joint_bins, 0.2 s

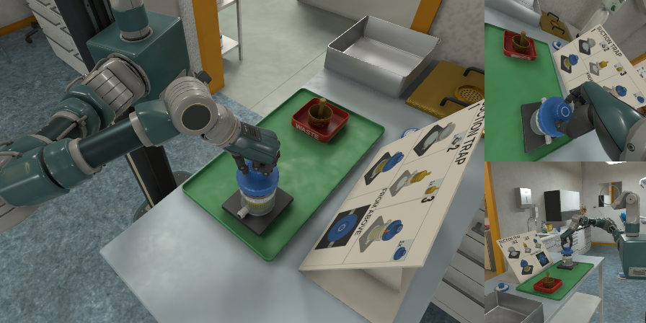R joints 132 70 -109 119 -78 65 -163, 465 -186 150, 0 1 -100, 83 55 1, 20, tips 16 23 124, 16 71 125, 6 45 62, -10 43 56, -22 42 51. Torso joints 550. Camera 630 -552 662, -30 56 -77, 90 44 -4

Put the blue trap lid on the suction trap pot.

126 129 127 129 126 126 128 14 128 128 128 128 128 128 128 128 128 128 128 128 128 128 128 128
